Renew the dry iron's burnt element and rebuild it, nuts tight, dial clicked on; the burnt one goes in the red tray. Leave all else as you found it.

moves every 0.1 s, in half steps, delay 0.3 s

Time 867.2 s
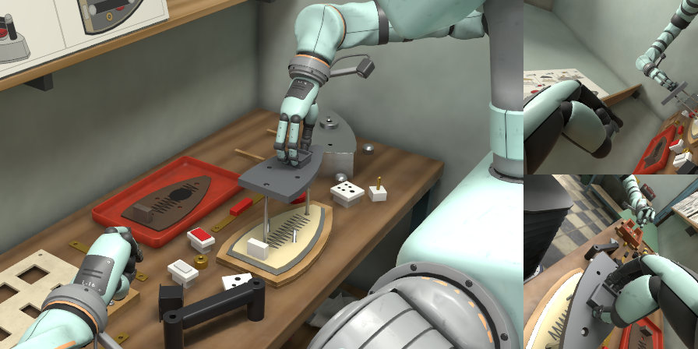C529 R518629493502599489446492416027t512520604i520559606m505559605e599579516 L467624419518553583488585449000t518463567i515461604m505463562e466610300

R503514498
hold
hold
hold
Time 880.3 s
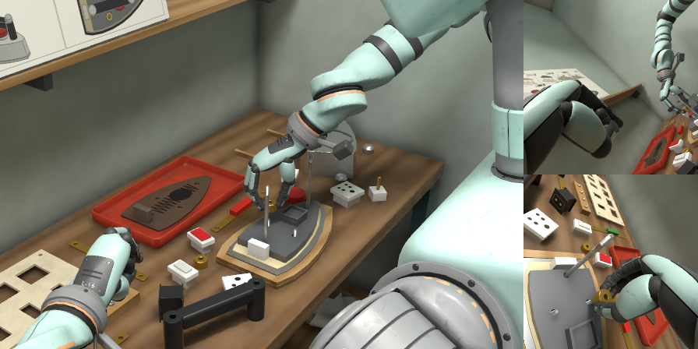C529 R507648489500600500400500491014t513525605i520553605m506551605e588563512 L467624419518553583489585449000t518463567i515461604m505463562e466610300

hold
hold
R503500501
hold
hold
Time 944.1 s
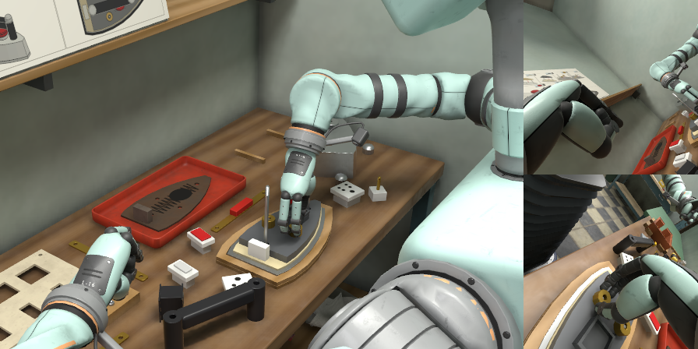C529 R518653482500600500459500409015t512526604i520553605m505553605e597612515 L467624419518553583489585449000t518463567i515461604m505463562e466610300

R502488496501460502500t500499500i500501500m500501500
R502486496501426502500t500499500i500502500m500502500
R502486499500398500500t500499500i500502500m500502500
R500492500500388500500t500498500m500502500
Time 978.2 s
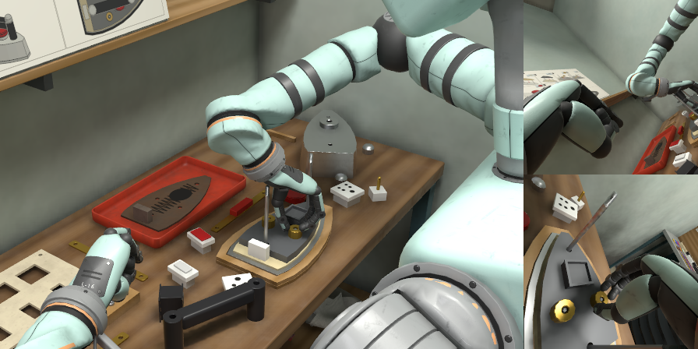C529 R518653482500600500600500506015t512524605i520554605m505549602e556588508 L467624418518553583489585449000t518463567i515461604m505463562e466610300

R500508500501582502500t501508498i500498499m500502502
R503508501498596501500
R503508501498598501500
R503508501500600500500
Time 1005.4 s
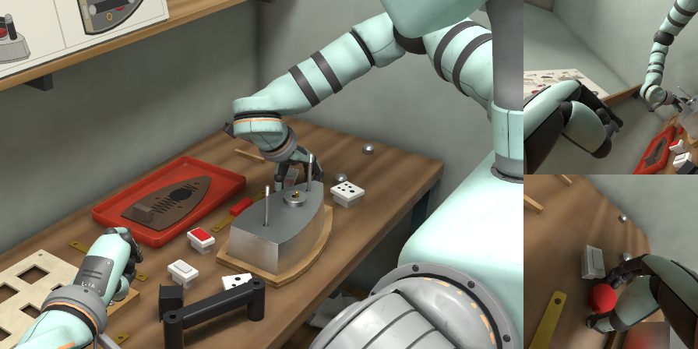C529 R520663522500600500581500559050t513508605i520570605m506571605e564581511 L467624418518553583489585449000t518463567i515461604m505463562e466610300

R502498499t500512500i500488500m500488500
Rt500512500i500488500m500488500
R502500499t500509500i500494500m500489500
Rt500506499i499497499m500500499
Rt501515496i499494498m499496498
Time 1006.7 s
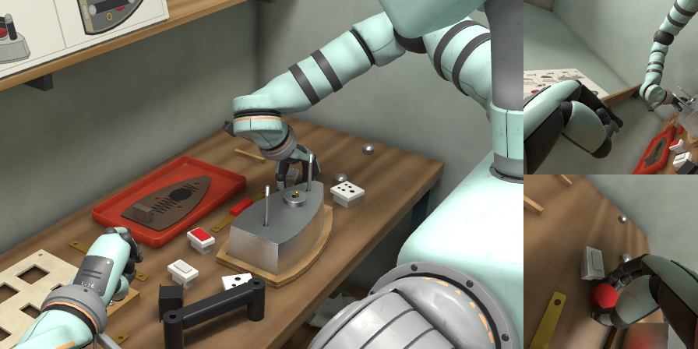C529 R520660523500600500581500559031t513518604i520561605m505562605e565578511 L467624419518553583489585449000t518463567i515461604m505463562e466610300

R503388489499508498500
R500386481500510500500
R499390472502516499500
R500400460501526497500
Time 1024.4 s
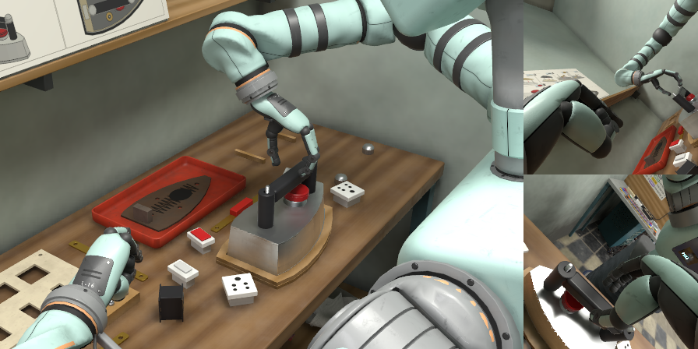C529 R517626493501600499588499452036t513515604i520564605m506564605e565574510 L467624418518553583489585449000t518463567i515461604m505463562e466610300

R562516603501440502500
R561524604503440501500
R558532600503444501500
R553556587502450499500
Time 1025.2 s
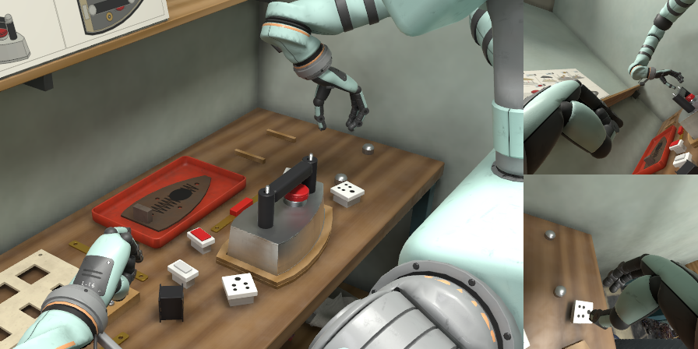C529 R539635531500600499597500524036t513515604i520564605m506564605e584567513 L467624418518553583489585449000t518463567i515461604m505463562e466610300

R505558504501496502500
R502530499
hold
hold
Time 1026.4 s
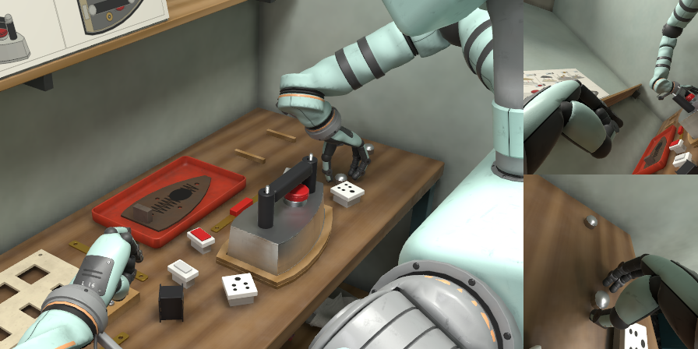C529 R542663537500600500593500536035t513515604i520563605m506564605e582580516 L467624419518553583489585449000t518463567i515461604m505463562e466610300

Ri499501500
Rt499502500i499497500m500498500
R502502499t499508500i499492500m500492500
R500498500t499511500i500489500m500489500
Rt500503500i500497500m500499500
Rt501508498i499495499m500497499
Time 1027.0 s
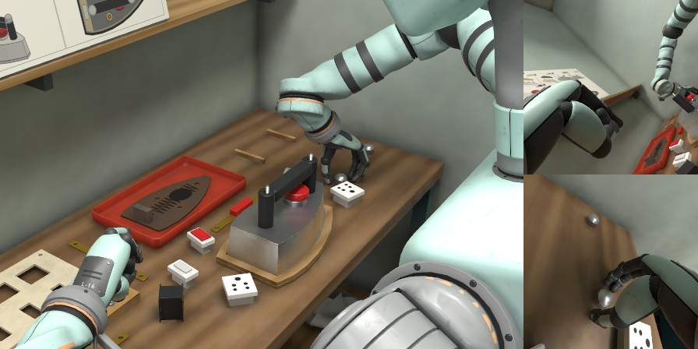C529 R542663537500600501593500536035t513516604i520563605m506563605e581580516 L467624418518553583489585449000t518463567i515461604m505463562e466610300

Rt502514496i499493498m499494498
Rt502516496i499492498m499491498
hold
Rt501510497m500494498
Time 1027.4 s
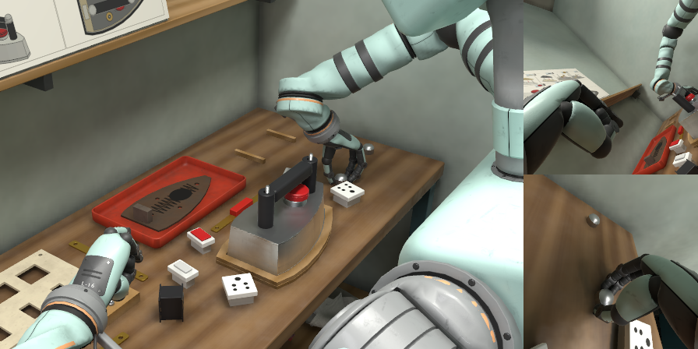C529 R542663537500600500593500536020t513524604i520556605m506557605e581580516 L467624418518553583489585449000t518463567i515461604m505463562e466610300

Rt500507498i499496499m500496498
R502494499
R502478499t500508498
R503454498500498500500m500496499
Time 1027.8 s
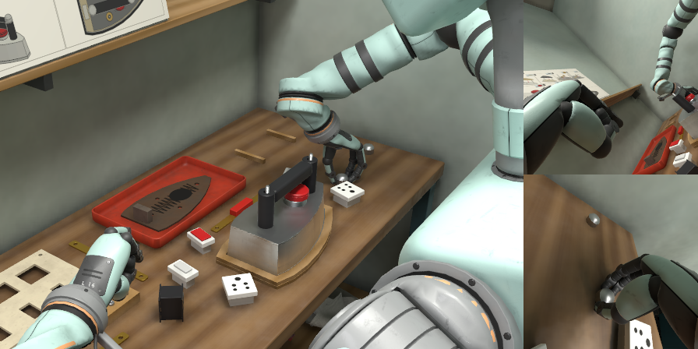C529 R542663537500600500593500536016t513526604i520554605m505555605e581580516 L467624418518553583489585449000t518463567i515461604m505463562e466610300

R501424494500490500500
R497402488500480500500t500510497i500495499m500495499
R491390478500458500500t500511497i500494499m500494498
R484392467500432500500t501513496i499493498m500493497
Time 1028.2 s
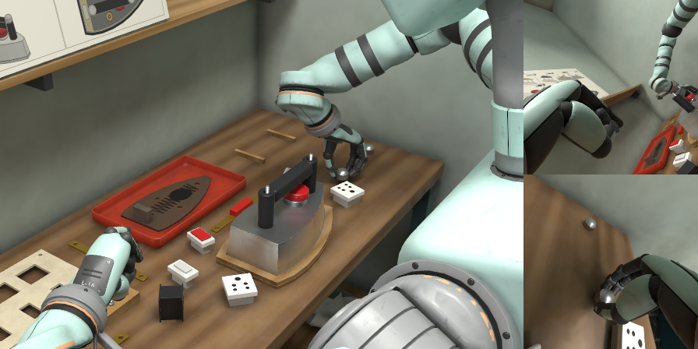C529 R542656537500600500593500538017t513526604i520554605m505555605e584575515 L467624419518553583489585449000t518463567i515461604m505463562e466610300

R481412458500412500500t501514496
R479438452501400497500i499493498m500492497
R478460450501394497500
R477476453500396500500
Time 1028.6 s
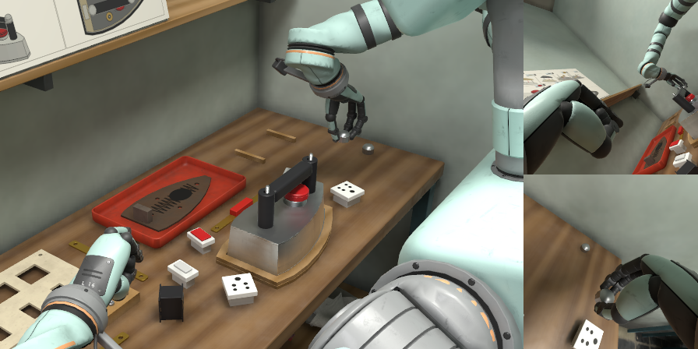C529 R539634532499600500571501571016t512526604i520554605m505555605e594562511 L467624418518553583489585449000t518463567i515461604m505463562e466610300

R479488456498406501500
R483494461498418501500
R486498466498428501500
R488498470498436501500
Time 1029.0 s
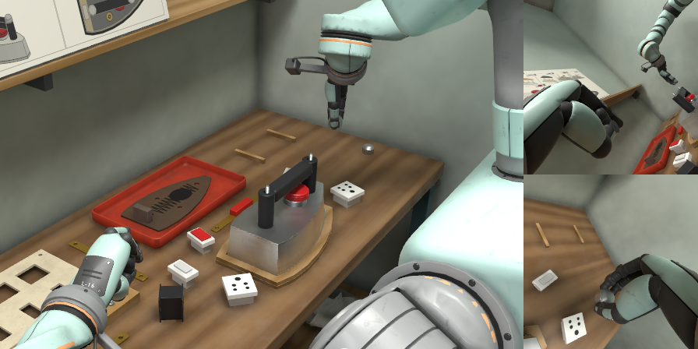C529 R534626521500600501500499600016t512526604i520553605m505555605e606561510 L467624418518553583489585449000t518463567i515461604m505463562e466610300

R489498471498440501500
R487498472498440501500
R487498472498440501500
R487498472498438501500
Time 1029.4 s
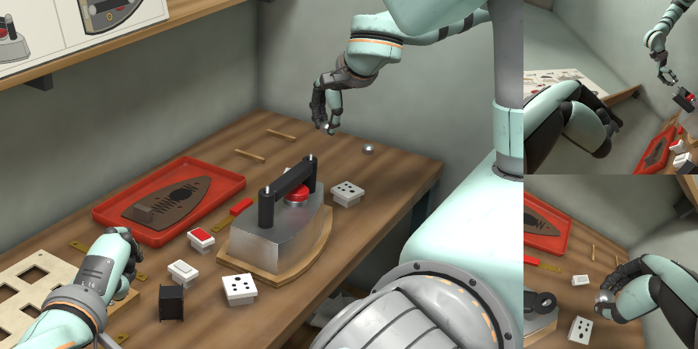C529 R530626514500600501449500586016t512526604i520553605m505555605e615565509 L467624419518553583489585449000t518463567i515461604m505463562e466610300

R487498472498438501500
R487498472498440501500
R487498472498440501500
R488498474498444501500
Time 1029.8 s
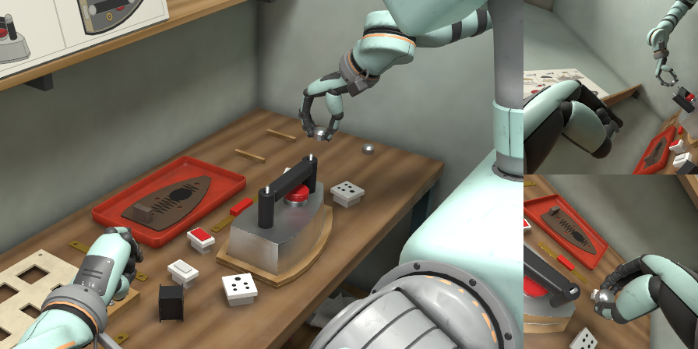C529 R527626508500600501415500553016t512526604i520553605m505555605e619566508 L467624419518553583489585449000t518463567i515461604m505463562e466610300

R492498484498466501500
hold
Rt501510497i499496499m500494498
hold
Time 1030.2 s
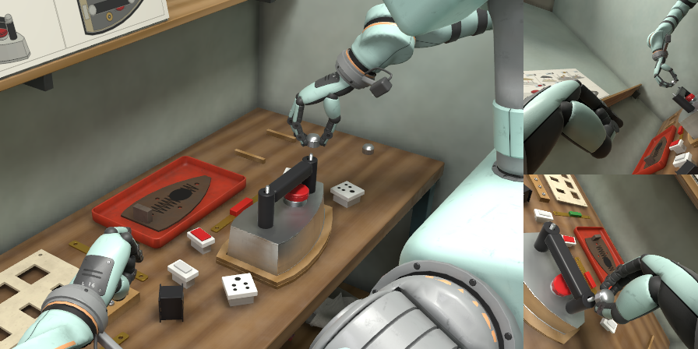C529 R524626502500600501401500514016t512526604i520553605m505555605e619567508 L467624419518553583489585449000t518463567i515461604m505463562e466610300

hold
R503502498
R503508498
R504510500
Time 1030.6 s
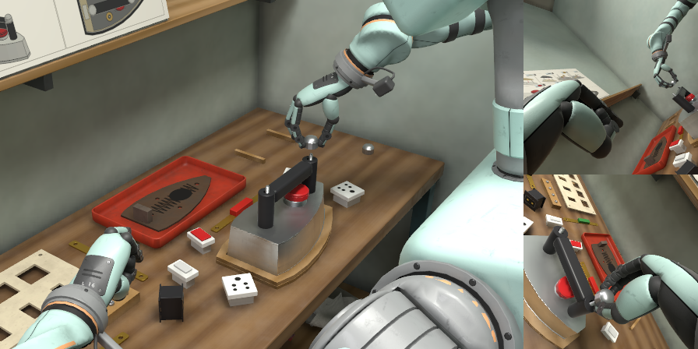C529 R524626502499600500401499512016t513526604i520554605m506555605e619567508 L467624419518553583489585449000t518463567i515461604m505463562e466610300

R503510498500498500500
R502506499
R502504499
R502504499
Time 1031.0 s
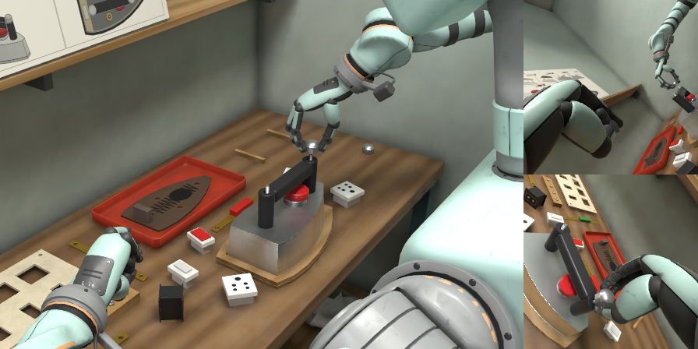C529 R524629502500600500401499511016t513526604i520554605m506555605e619567508 L467624419518553583489585449000t518463567i515461604m505463562e466610300

R502504499
R502502499
hold
hold
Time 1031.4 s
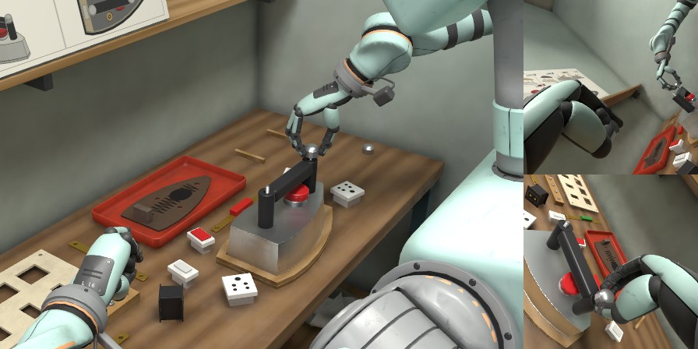C529 R524631502500600500401500511016t513526604i520554605m506555605e619567508 L467624419518553583489585449000t518463567i515461604m505463562e466610300

Rt501511497i499495499
Rt501510497
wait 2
R501494497
hold
Rt501511497
Rt501513496i499494498m500493498
Rt502514495i499493497m499492497
R502498499500510500500t501512496i499494498m499493498
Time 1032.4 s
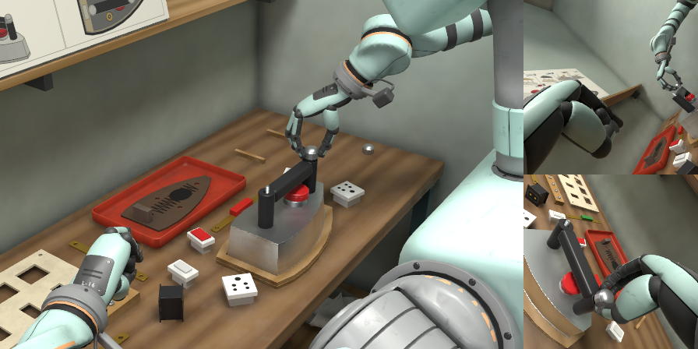C529 R524631502500600500401500511016t513526604i520554605m506555605e618567508 L467624419518553583489585449000t518463567i515461604m505463562e466610300

R500502500499524498500t501509497i499496499m500495498
R500502500499548498500e476488503
R502500499499580498500
R502498499500602500500t501510497
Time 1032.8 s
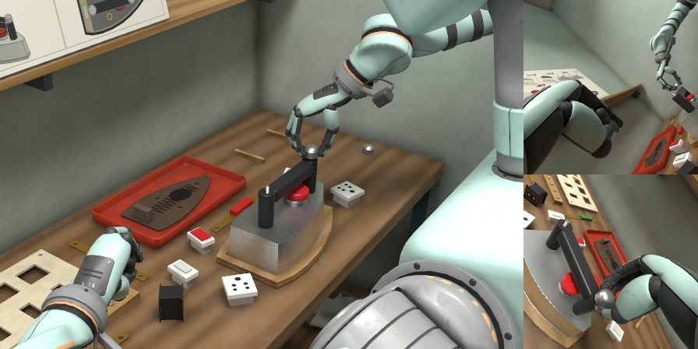C529 R524631502500600500401500517016t513526604i520553605m505555605e618567509 L467624418518553583489585449000t518463567i515461604m505463562e466610300

R500498500501608502500t501511497i499495498m499494498
R500500500502608499500t501513496i499494498m499493498
R502500499502608499500e379468496
R502498499502608499500i499495499m500494498
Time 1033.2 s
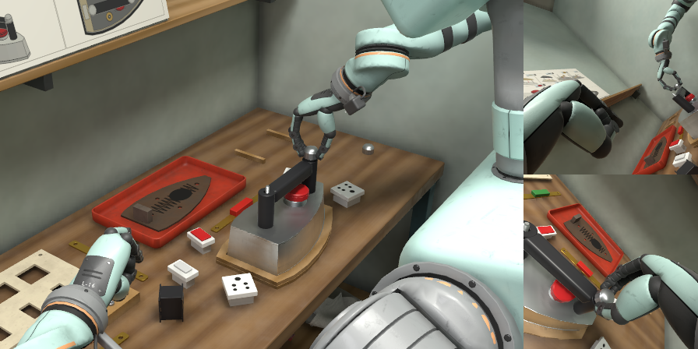C529 R524631502500600499430501571016t513526604i520554605m506555605e605563511 L467624418518553583489585449000t518463567i515461604m505463562e466610300

R503498501501608497500
R504500500501608497500
R504500500501608497500
R504500500501608497500
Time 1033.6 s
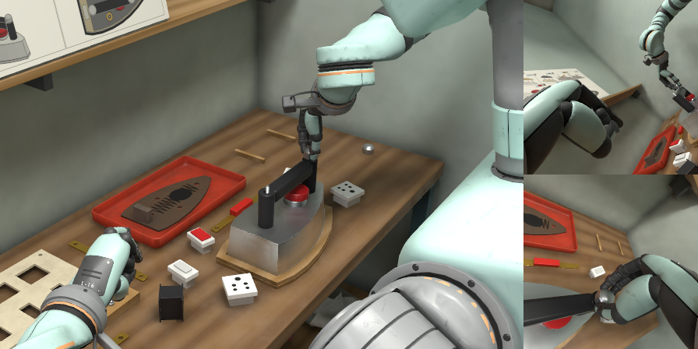C529 R524631502499600499503501600016t512525604i520553605m506555605e583558509 L467624418518553583489585449000t518463567i515461604m505463562e466610300

R504500500500608500500
R503500498500606500500
R503500498499606498500
R503500498499608498500
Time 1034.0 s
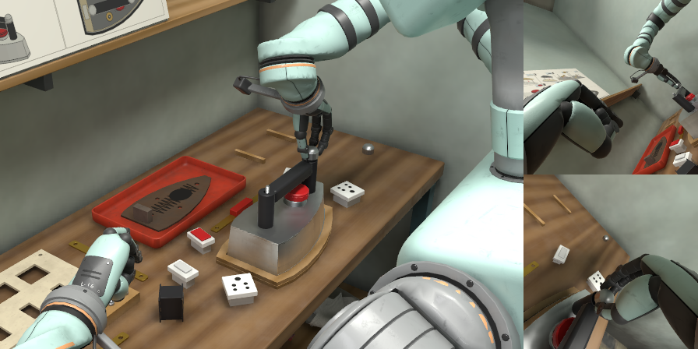C529 R524631502500600500575500566016t513525604i520553605m506555605e570561508 L467624418518553583489585449000t518463567i515461604m505463562e466610300

R503500498500608500500
R505500497498606501500
R505500497498606501500
R503498498498608501500
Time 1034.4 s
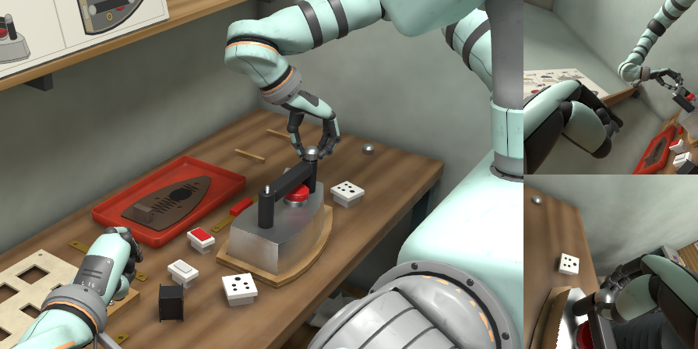C529 R524631502500600500600500490016t513526604i520554605m506555605e569569510 L467624419518553583489585449000t518463567i515461604m505463562e466610300

R503498498498608501500
R502500496498608501500
R502500496498608501500
R502496496499608503500
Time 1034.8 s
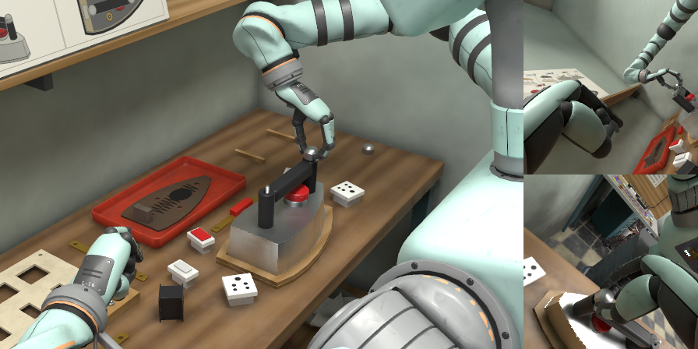C529 R524631502500600500562500421016t514525604i520553605m506554605e580580516 L467624419518553583489585449000t518463567i515461604m505463562e466610300

R501492497501608502500
R501490497498584501500
R501490497497540502500
R499490498499510503500
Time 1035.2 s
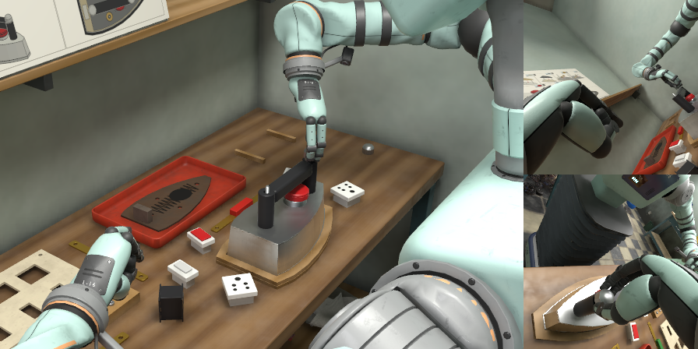C529 R524631502501600501485501401016t513525604i520553605m506554605e599584517 L468624419518553583489585449000t518463567i515461604m505463562e466610300

hold
hold
hold
R502490496501484502500t500507498i500497499m500497499
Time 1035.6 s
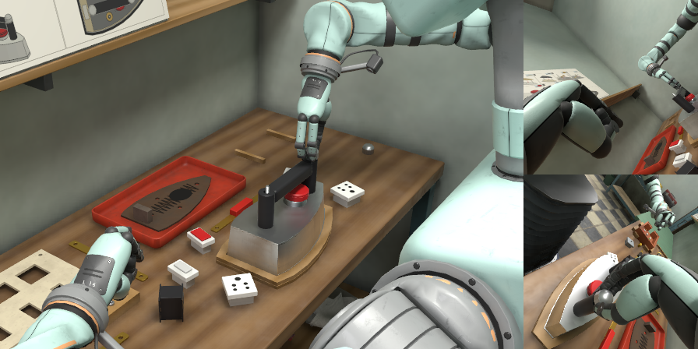C529 R524631502500600500458500409016t513525604i520553605m506555605e603584516 L467624419518553583489585448000t518463567i515461604m505463562e466610300

R502488496500464500500t500501500i500499500m500499500
R501486497500434500500t500499500i500501500m500501500
R501484497501406502500t500499500i500502500m500502500
R499490498502394499500t499498500i500503500m500502500
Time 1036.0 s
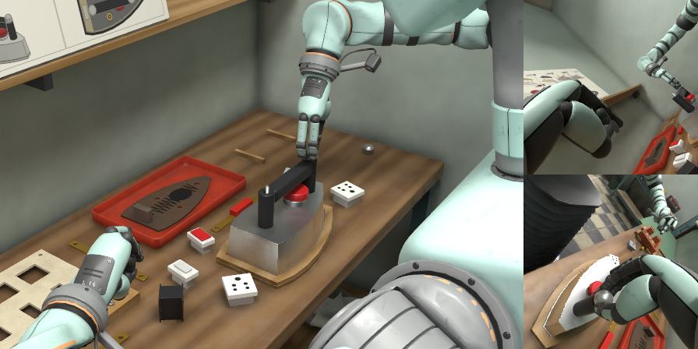C529 R524630502500600499470499404017t513524604i520553605m506555605e600584517 L467624419518553583489585449000t518463567i515461604m505463562e466610300

R499496498502392499500t500497500i500504500m500503500
R501498497502392499500t500496500i500505500m500504500
R502498496502392499500
R502496496502392499500t500498500
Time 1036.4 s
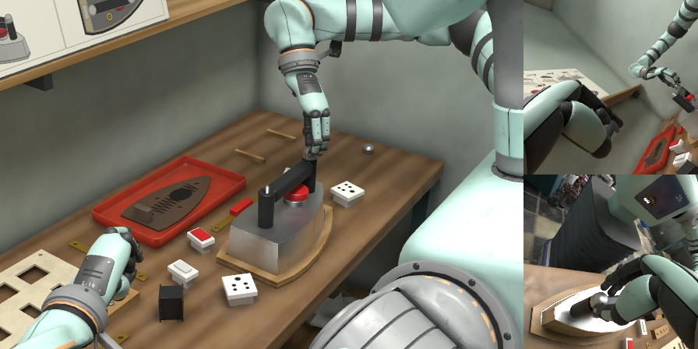C529 R524629502499600499552500415023t513522604i520557605m506558605e583582516 L467624419518553583489585449000t518463567i515461604m505463562e466610300

R502496499502392499500
R503498501503392501500t500499500
R503498501501392502500
R503498501500392500500
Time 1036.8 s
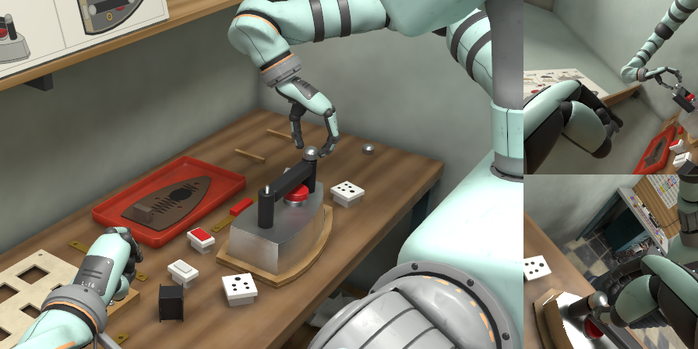C529 R524629502500600499595500469028t513520604i520560605m506560605e571571511 L467624418518553583489585449000t518463567i515461604m505463562e466610300

R504498500502392499500
R503498498502394499500
R502496499501394502500
R503496501501394502500
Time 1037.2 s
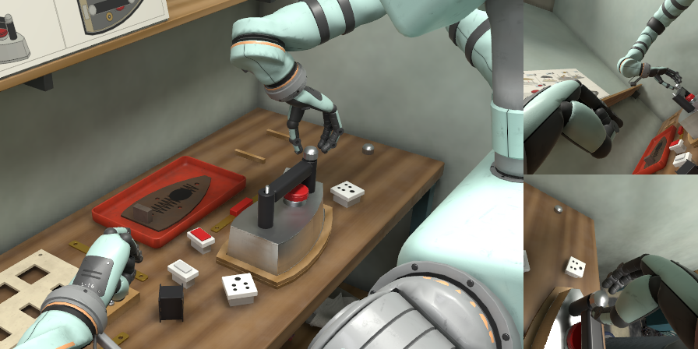C529 R524629502500600499587500549028t513519604i520560605m506560605e570561508 L467624418518553583489585449000t518463567i515461604m505463562e466610300

R503498501500394500500
R503498501500394500500
R502496499498396501500
R503498498498396501500
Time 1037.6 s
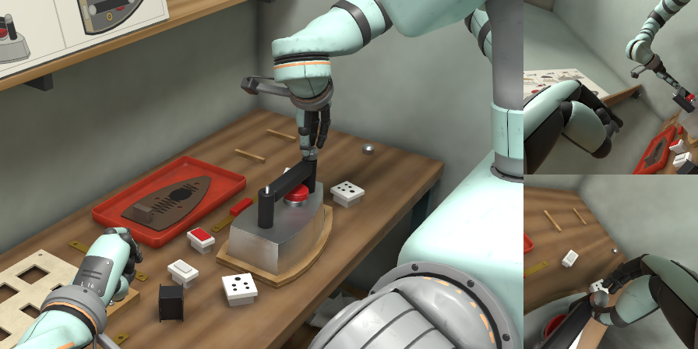C529 R524629502500600500523500597028t513519604i520560605m506560605e580557508 L467624418518553583489585449000t518463567i515461604m505463562e466610300

R504498500498394501500
R504498502498394501500
R504500502498394501500
R503504501497394502500
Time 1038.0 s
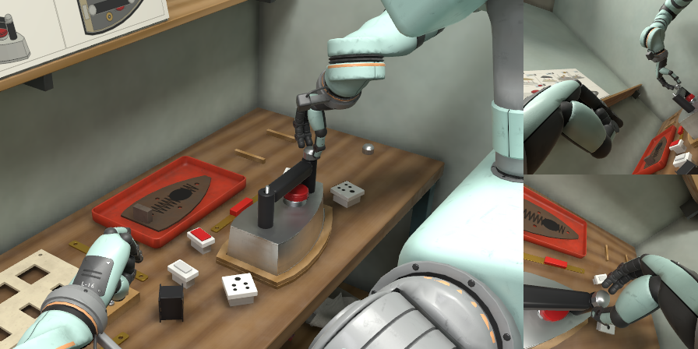C529 R524629501501600500446501584029t513519604i520560605m506560605e602561510 L467624418518553583489585449000t518463567i515461604m505463562e466610300

R501508502497402502500
R500504504498440504500
hold
hold
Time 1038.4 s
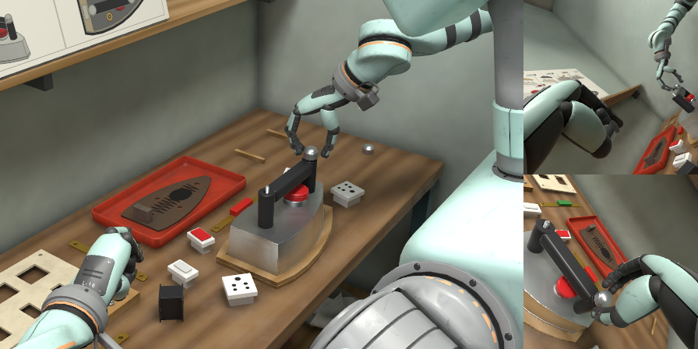C529 R524631501502600501402501520029t513519604i520560605m506560605e617567509 L468624418518553583489585449000t518463567i515461604m505463562e466610300

hold
R500498500t500504500i500495500m500495500
R499498503498506501500
R499498503500510500500t500504500i500495500m500495500
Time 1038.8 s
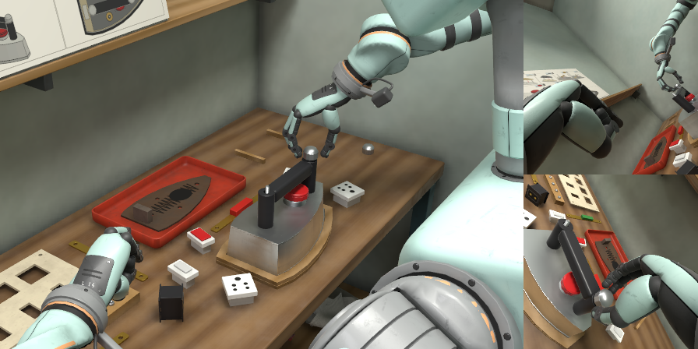C529 R524631502500600500401500511029t513519604i520560605m506560605e618567509 L467624419518553583489585449000t518463567i515461604m505463562e466610300

R500496500500514500500t500504500i500495500m500495500
R501496497500528500500t500501500i500499500m500499500
R501498497500544500500t500506498i500498499m499497498
R502498499500574500500t501512496i499496498m499496497e462484507
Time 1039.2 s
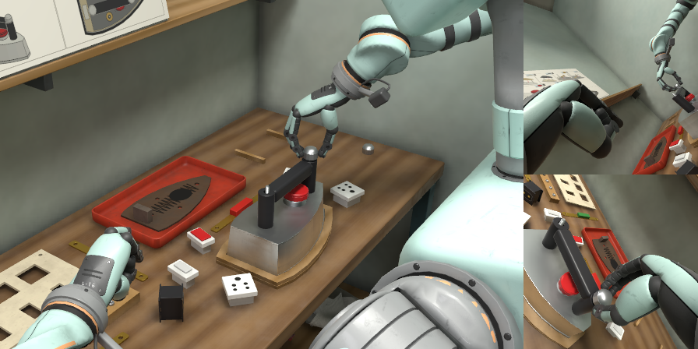C529 R524631502500600500402500518020t513522604i520554605m506555605e617567509 L467624419518553583489585449000t518463567i515461604m505463562e466610300

R502498499502600499500t502515496i499494498m499493497
R502496499502612499500i499494498
R500496500502614499500i499493498e384468504
R500496500502616499500t502514496m500493498
